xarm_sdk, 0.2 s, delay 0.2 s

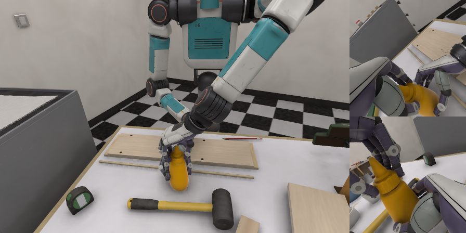R 471 -66 60, 82 38 -42, 42 -91 0, 55, tips 15 12 122, 20 81 124, 4 82 123, -12 84 120, -28 80 106. L 468 -67 139, 0 -1 -100, 8 100 -1, 35, tips 15 -20 122, 21 -69 123, 4 -70 122, -13 -63 120, -28 -66 108. Camera 932 46 555, -84 -20 -50, -20 98 -5
right.set_servo_cartesian([471.0, -66.1, 59.7, 179.9, -65.0, 25.0])
right.set_gripper_position(502)
right.move_thumb(15.1, 11.8, 122.5)
right.move_index(20.5, 81.4, 123.5)
right.move_middle(4.2, 82.1, 123.0)
right.move_ring(-12.1, 83.7, 119.8)
right.move_little(-28.0, 79.9, 106.4)
left.set_servo_cartesian([467.9, -67.1, 138.6, -179.6, -0.2, 175.1])
left.set_gripper_position(321)
left.move_thumb(15.3, -19.6, 122.0)
left.move_index(21.3, -69.1, 123.2)
left.move_middle(4.1, -70.4, 122.2)
left.move_ring(-12.6, -63.3, 119.6)
left.move_little(-27.5, -65.7, 107.7)

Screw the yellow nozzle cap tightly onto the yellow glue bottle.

right.set_servo_cartesian([469.9, -67.1, 59.2, 180.0, -65.1, 25.0])
right.set_gripper_position(368)
right.move_thumb(13.2, 35.7, 117.5)
right.move_index(19.3, 73.3, 123.6)
right.move_middle(4.1, 71.8, 121.8)
right.move_ring(-12.5, 79.8, 119.7)
left.set_servo_cartesian([468.4, -65.4, 136.3, -179.8, 0.1, 127.2])
left.set_gripper_position(182)
left.move_thumb(15.8, -43.7, 115.1)
left.move_index(20.2, -52.5, 119.2)
left.move_middle(4.5, -62.2, 119.1)
left.move_little(-27.5, -65.9, 107.7)
